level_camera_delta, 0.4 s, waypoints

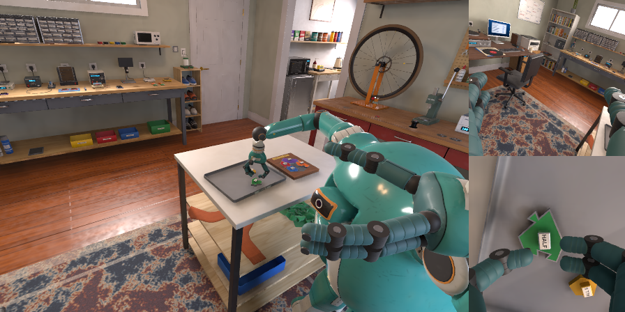R 139 653 1060, 0 100 1, -89 0 46, 26, tips 0 -23 129, 12 21 131, -12 21 131. L 116 153 233, -90 7 42, 39 -24 89, 126, tips 0 75 145, 12 -74 147, -12 -74 147. Base. Camera 693, 2 45 89, 100 -5 0

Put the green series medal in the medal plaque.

R500529497500499500501t500500500i500500500m500500500 L500500500 B500500500
